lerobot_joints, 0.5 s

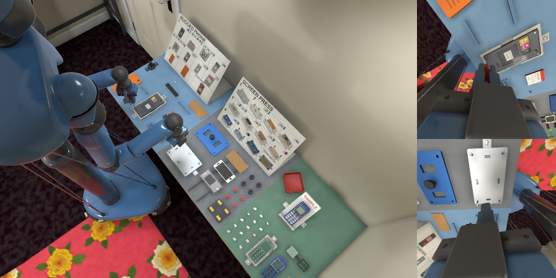R joints 12 -12 126 0 -112 70, 367 -270 138, 0 0 -100, -99 -15 1, 0. L joints -27 -18 123 0 -104 78, 322 107 97, -1 0 -100, 78 -63 0, 13. Torso joints 792. Base. Camera 151 -775 1407, 25 31 -92, 79 -62 0
{"right_j1.pos": 11.6, "right_j2.pos": -12.2, "right_j3.pos": 125.7, "right_j4.pos": 0.0, "right_j5.pos": -112.4, "right_j6.pos": 69.5, "right_grip.pos": 0, "left_j1.pos": -26.8, "left_j2.pos": -17.7, "left_j3.pos": 122.5, "left_j4.pos": -0.4, "left_j5.pos": -103.8, "left_j6.pos": 77.5, "left_grip.pos": 14, "t1.pos": 792.3, "forward.pos": 0.0, "left.pos": 0.0, "turn_left.pos": 0.0}

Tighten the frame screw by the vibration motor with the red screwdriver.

{"right_j1.pos": 11.6, "right_j2.pos": -12.2, "right_j3.pos": 125.7, "right_j4.pos": 0.0, "right_j5.pos": -112.4, "right_j6.pos": 69.6, "right_grip.pos": 0, "left_j1.pos": -26.4, "left_j2.pos": -18.1, "left_j3.pos": 122.7, "left_j4.pos": -0.1, "left_j5.pos": -103.4, "left_j6.pos": 135.7, "left_grip.pos": 1, "t1.pos": 792.3, "forward.pos": 0.0, "left.pos": -0.2, "turn_left.pos": 0.0}
